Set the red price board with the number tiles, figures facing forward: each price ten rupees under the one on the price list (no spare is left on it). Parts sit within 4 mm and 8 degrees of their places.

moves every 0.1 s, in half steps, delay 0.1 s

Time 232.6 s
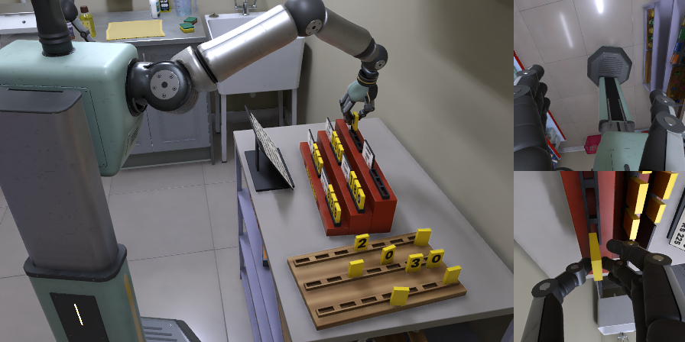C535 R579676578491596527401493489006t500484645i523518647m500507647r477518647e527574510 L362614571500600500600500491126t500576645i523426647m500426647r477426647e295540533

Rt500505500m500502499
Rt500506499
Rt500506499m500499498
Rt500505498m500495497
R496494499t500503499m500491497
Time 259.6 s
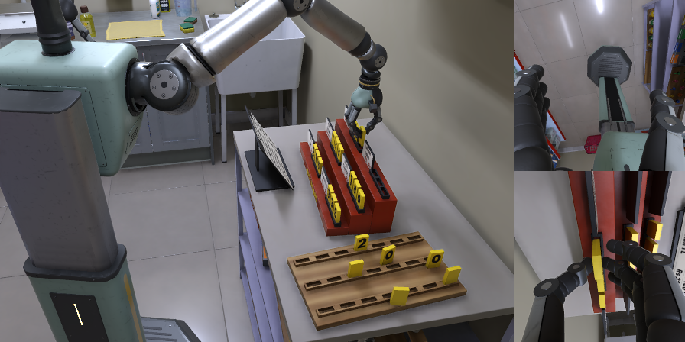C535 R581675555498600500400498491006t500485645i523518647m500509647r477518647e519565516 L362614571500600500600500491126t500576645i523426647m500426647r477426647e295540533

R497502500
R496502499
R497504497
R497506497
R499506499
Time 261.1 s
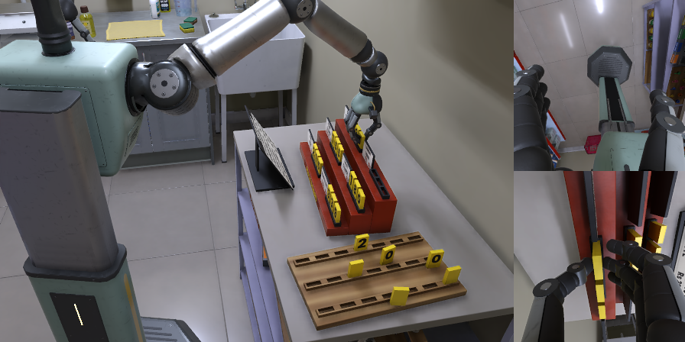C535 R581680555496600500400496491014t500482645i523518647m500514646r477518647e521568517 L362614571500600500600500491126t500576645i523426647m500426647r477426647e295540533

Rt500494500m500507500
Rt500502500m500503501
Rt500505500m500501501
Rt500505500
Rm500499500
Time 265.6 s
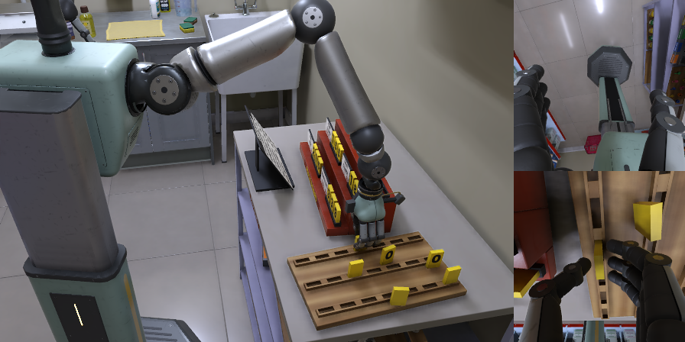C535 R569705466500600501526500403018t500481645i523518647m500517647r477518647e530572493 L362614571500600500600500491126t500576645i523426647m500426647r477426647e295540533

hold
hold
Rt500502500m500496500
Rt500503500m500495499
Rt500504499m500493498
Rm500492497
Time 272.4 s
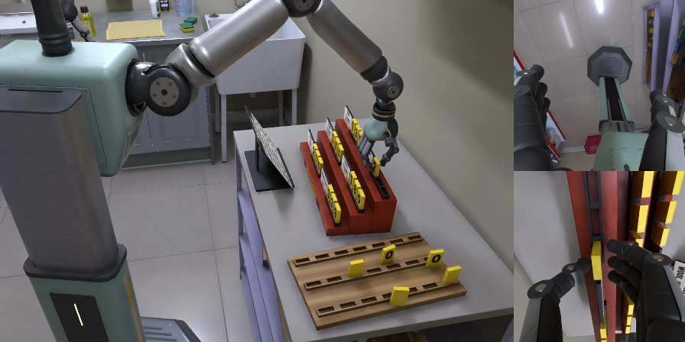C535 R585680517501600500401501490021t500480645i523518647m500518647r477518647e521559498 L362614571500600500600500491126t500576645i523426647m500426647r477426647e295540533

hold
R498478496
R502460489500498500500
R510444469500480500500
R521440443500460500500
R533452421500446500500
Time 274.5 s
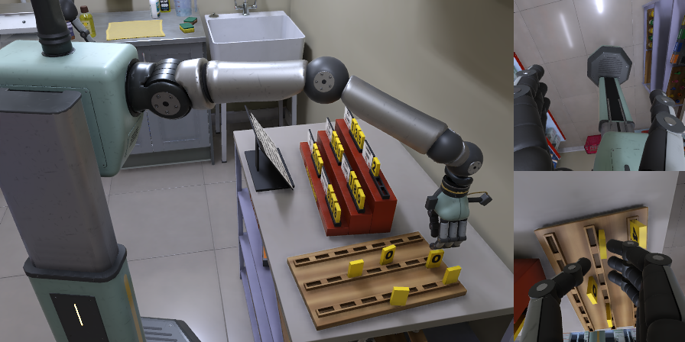C535 R613696453499600500517500401020t500480645i523518647m500518647r477518647e536599470 L362614571500600500600500491126t500576645i523426647m500426647r477426647e295540533

R500508494
R498498496499500499500
hold
hold
R496510499
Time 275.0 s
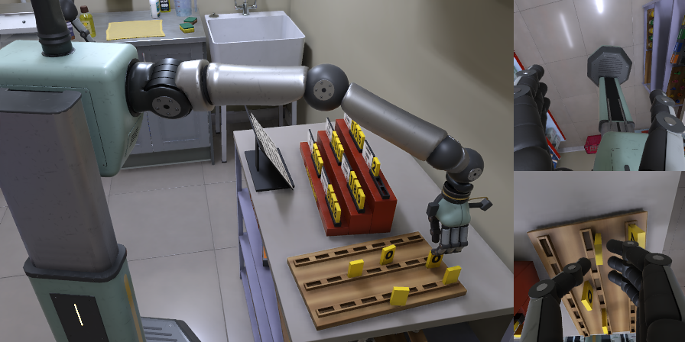C535 R614697452500600500517500402020t500480645i523518647m500518647r477518647e536600469 L362614571500600500600500491126t500576645i523426647m500426647r477426647e295540533

R497528497500502500500
R497536497
R496534499
R496522499
R496508499
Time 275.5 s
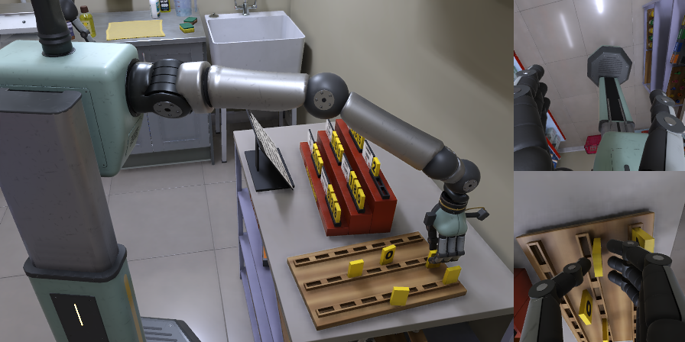C535 R613705452499600500517500401020t500480645i523518647m500518647r477518647e536606469 L362614571500600500600500491126t500576645i523426647m500426647r477426647e295540533

hold
hold
hold
hold
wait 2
R494496500
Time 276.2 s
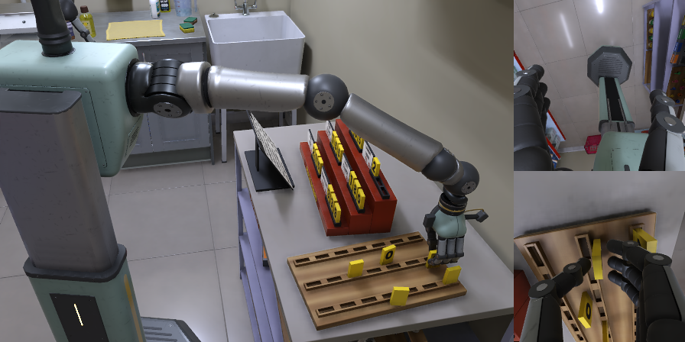C535 R613705452500600500517500401020t500480645i523518647m500518647r477518647e536606469 L362614571500600500600500491126t500576645i523426647m500426647r477426647e295540533

hold
hold
R497498500
Rt500505500m500490500
hold
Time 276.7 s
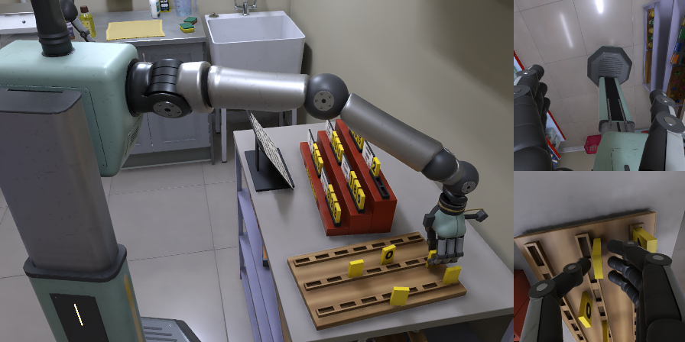C535 R613705452500600500517500401018t500481645i523518647m500517647r477518647e536606469 L362614571500600500600500491126t500576645i523426647m500426647r477426647e295540533

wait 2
Rt500502500m500497499
Rt500503500m500495498
Rt500504500m500494498
Rt500505499m500492497
Rm500491496
Rt500505498
hold
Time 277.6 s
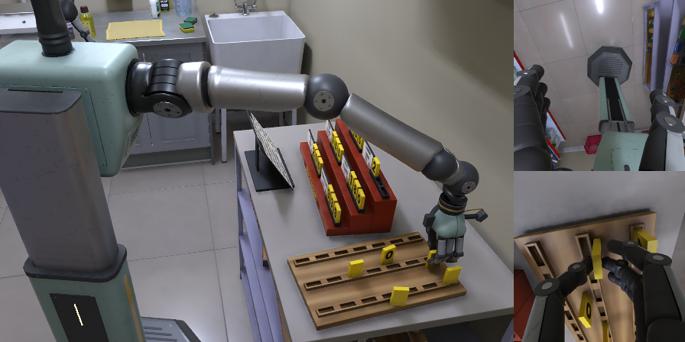C535 R613705452500600500517500401006t500485646i523518647m500509647r477518647e536606469 L362614571500600500600500491126t500576645i523426647m500426647r477426647e295540533

hold
R496478499e500480503
R494458500500504500500e499458507
R492430503499520499500e495430509
R486412515500536500500e488412513
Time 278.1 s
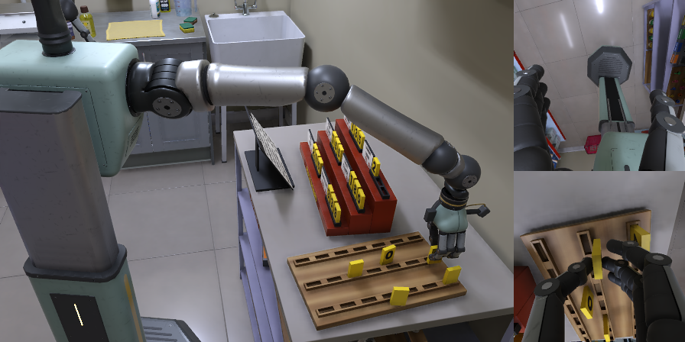C535 R613698452500600499510499401006t500485645i523518647m500509647r477518647e536596470 L362614571500600500600500491126t500576645i523426647m500426647r477426647e295540533

R483400528500546500500
R477400539500554500500
R472408548500554500500
R469414556501554501500
R467422562501556501500
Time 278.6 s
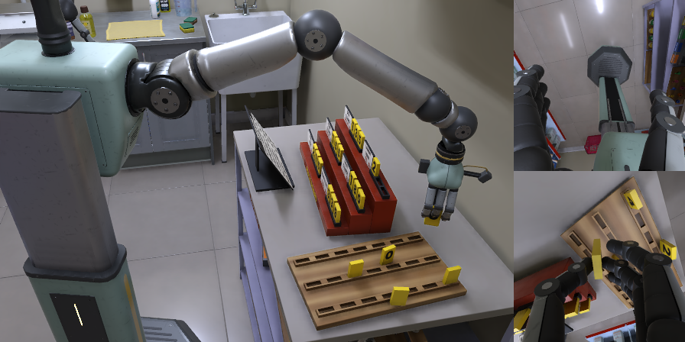C535 R607672464500600499462499407006t500485645i523518647m500509647r477518647e528570476 L362614571500600500600500491126t500576645i523426647m500426647r477426647e295540533

R461428568500556500500
R457440575500554500500
R453450582501556501500
R454470585501556501500
R452488589500556500500
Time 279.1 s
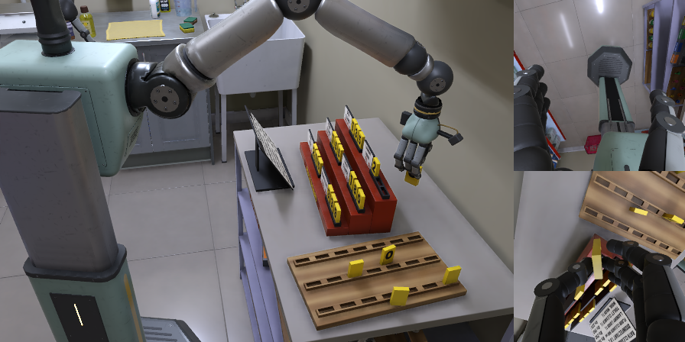C535 R596658486500600499420499440006t500485645i523518647m500509647r477518647e518554482 L362614571500600500600500491126t500576645i523426647m500426647r477426647e295540533

R452512587500556500500
R456532582501556501500
R467556562501552501500
R477570539501546501500
R487562520501530501500
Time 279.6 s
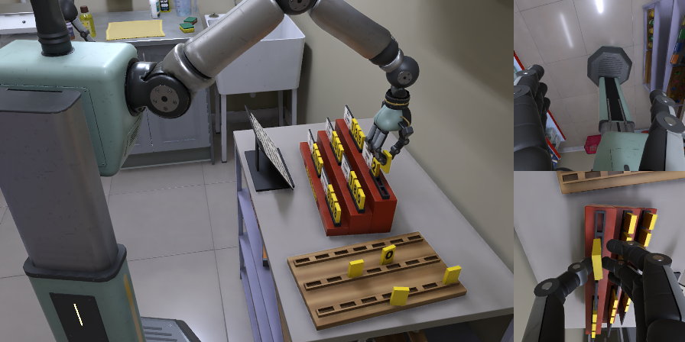C535 R586669506499600499401498486006t500485645i523518647m500509647r477518647e520556483 L362614571500600500600500491126t500576645i523426647m500426647r477426647e295540533

R495540506501514499500
R496518499
hold
hold
hold
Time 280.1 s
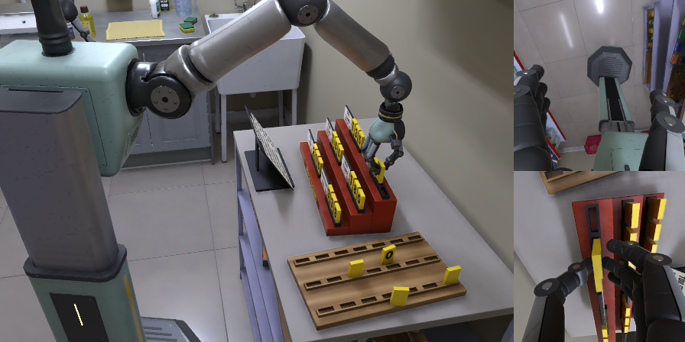C535 R585675507499600500400499492006t500485645i523518647m500509647r477518647e522559482 L362614571500600500600500491126t500576645i523426647m500426647r477426647e295540533

hold
hold
R500498497
R500498497
R498498496
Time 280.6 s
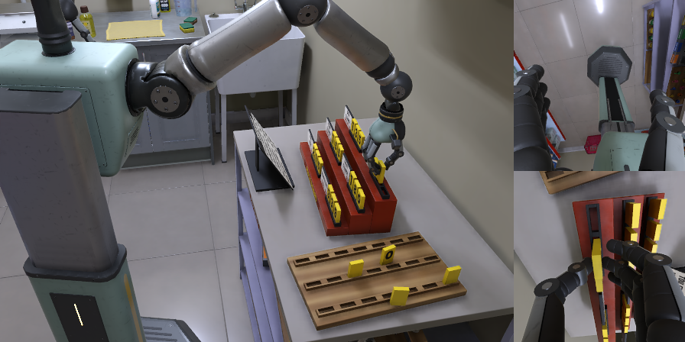C535 R586675507499600500400499492006t500485645i523518647m500509647r477518647e523559482 L362614571500600500600500491126t500576645i523426647m500426647r477426647e295540533

hold
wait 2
R499498499
R499500501
R499502501
R500504500
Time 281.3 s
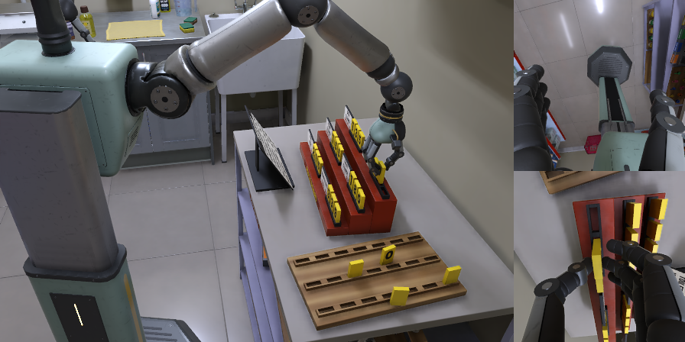C535 R586676507499600500400499492006t500485645i523518647m500509647r477518647e523560482 L362614571500600500600500491126t500576645i523426647m500426647r477426647e295540533

R499506499
R497508497
R497508497
R499508499
R499508499
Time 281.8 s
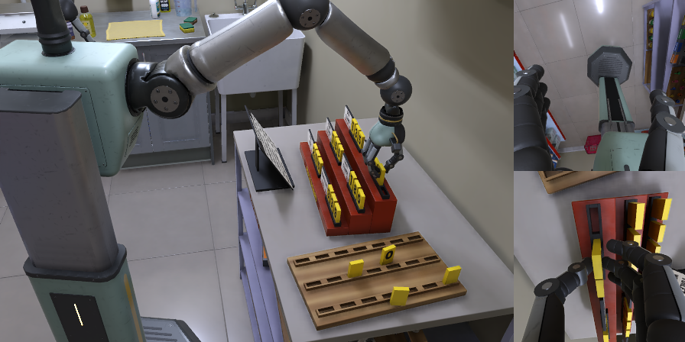C535 R586679507499600500400499492006t500485645i523518647m500509647r477518647e524562482 L362614571500600500600500491126t500576645i523426647m500426647r477426647e295540533

R496508499
R497504497
R497500497
hold
hold
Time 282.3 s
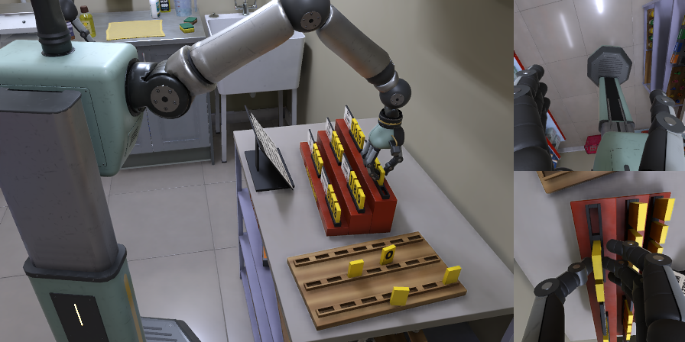C535 R586680507499600500400499492006t500485645i523518647m500509647r477518647e525562482 L362614571500600500600500491126t500576645i523426647m500426647r477426647e295540533

hold
Rt500489500m500509500
Rt500484499m500508499
Rt500485498m500508499
R499498499t500495500m500507500
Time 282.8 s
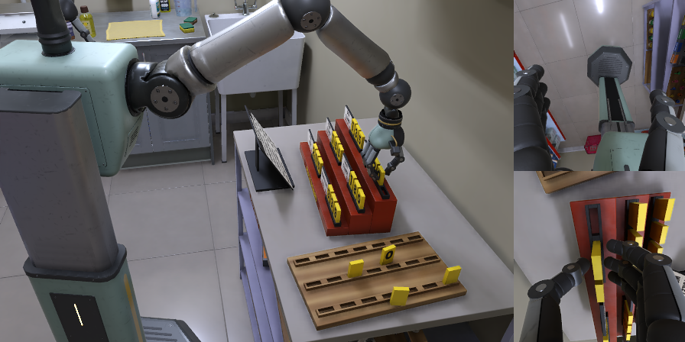C535 R586680507499600500400499492024t500474645i523518647m500515646r477518647e525562482 L362614571500600500600500491126t500576645i523426647m500426647r477426647e295540533

Rt500504501m500503501
Rt500507501m500501501
Rt500507500
Rm500499500
hold
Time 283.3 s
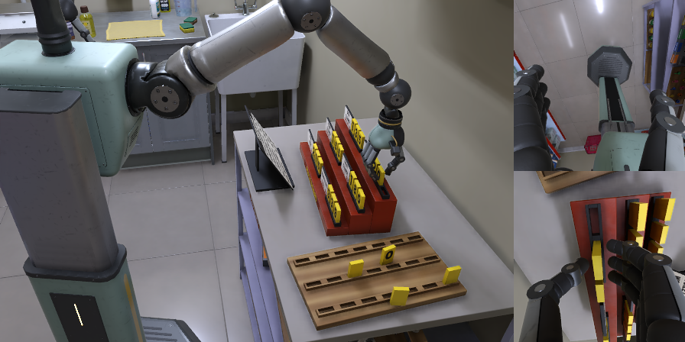C535 R586680507499600500400499492022t500479645i523518647m500518647r477518647e525562482 L362614571500600500600500491126t500576645i523426647m500426647r477426647e295540533

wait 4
R496496499
hold
hold
hold
R498480496
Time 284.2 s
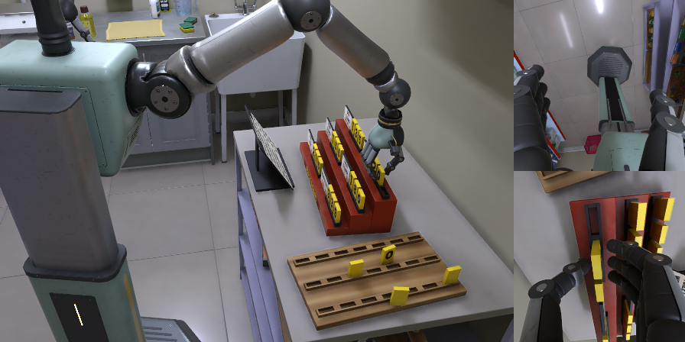C535 R586680507499600500400499492021t500480645i523518647m500518647r477518647e525562482 L362614571500600500600500491126t500576645i523426647m500426647r477426647e295540533

R498460493500496500500
R498444479499476499500
R496436461500452500500
R494452439500436500500
R494478424500430500500
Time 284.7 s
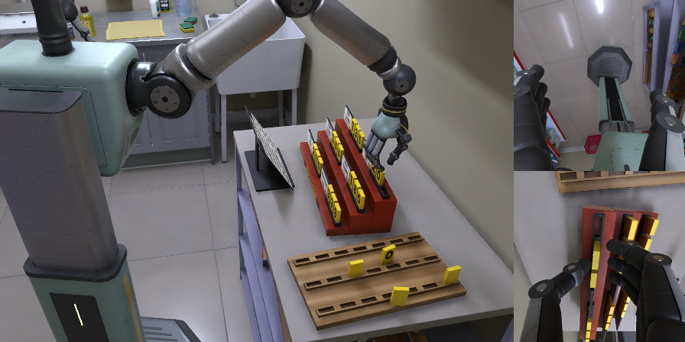C535 R586667499500600499408499461021t500480645i523518647m500518647r477518647e518553481 L362614571500600500600500491126t500576645i523426647m500426647r477426647e295540533

R495500414500426500500
R495518414500424500500
R497530418500424500500
R496538422500426500500
R495546427500426500500
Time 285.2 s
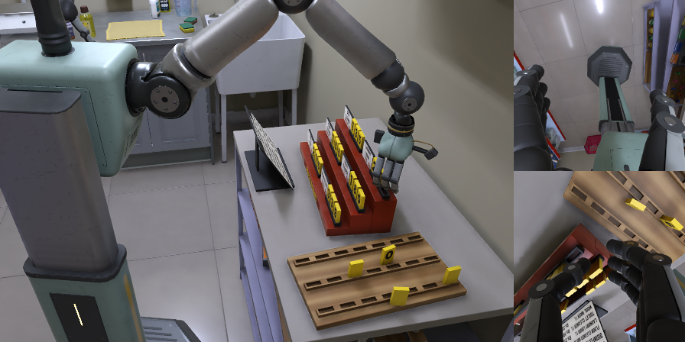C535 R585673477500600500456500410021t500480645i523518647m500518647r477518647e518553480 L362614571500600500600500491126t500576645i523426647m500426647r477426647e295540533

R495552432500426500500
R495556435500424500500
R498558441499428499500
R495560446499432499500
R495558452500436500500
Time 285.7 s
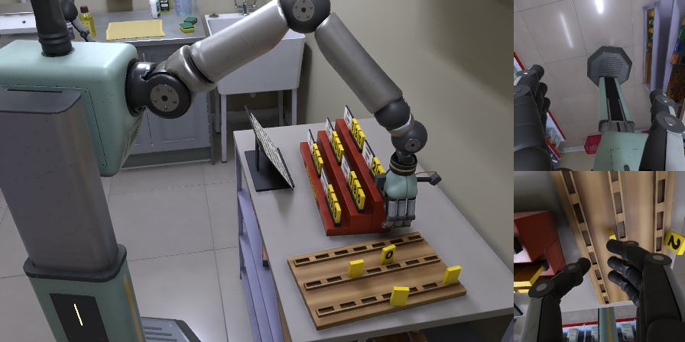C535 R584689460500600499523499403021t500480645i523518647m500518647r477518647e526565480 L362614571500600500600500491126t500576645i523426647m500426647r477426647e295540533

R497544468500458500500
R496532480500482500500
R495516490
hold
R499498499
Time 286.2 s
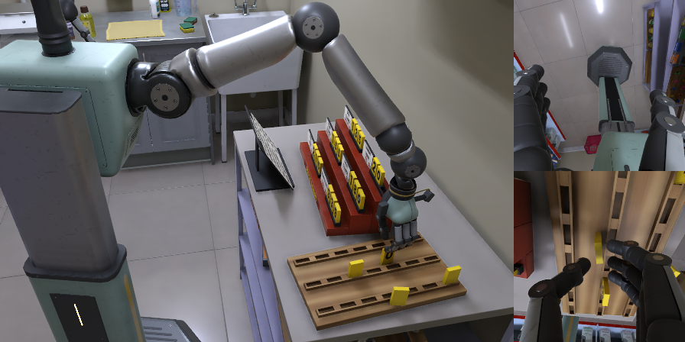C535 R584697455500600500542500409021t500480645i523518647m500518647r477518647e530572479 L362614571500600500600500491126t500576645i523426647m500426647r477426647e295540533

hold
hold
hold
R500516500
R501532499501500499500
R501538499
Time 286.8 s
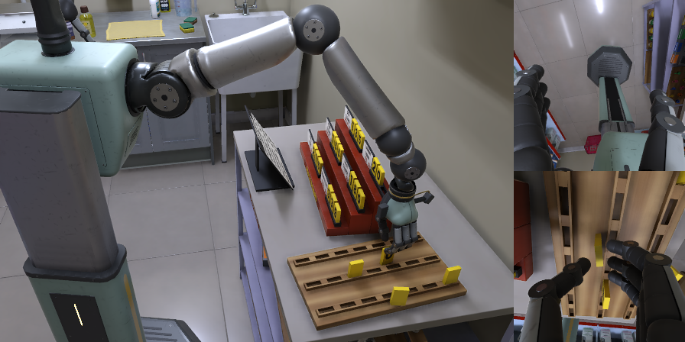C535 R584701455500600500542500409021t500480645i523518647m500518647r477518647e531575479 L362614571500600500600500491126t500576645i523426647m500426647r477426647e295540533

R499532499
R497518500
hold
hold
R497498497
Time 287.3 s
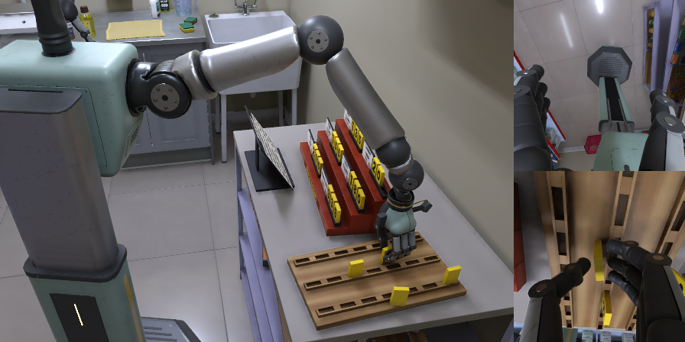C535 R584705456500600500542500409021t500480645i523518647m500518647r477518647e532578478 L362614571500600500600500491126t500576645i523426647m500426647r477426647e295540533

Rt500506500m500492500
Rm500490500
hold
hold
Rm500496500
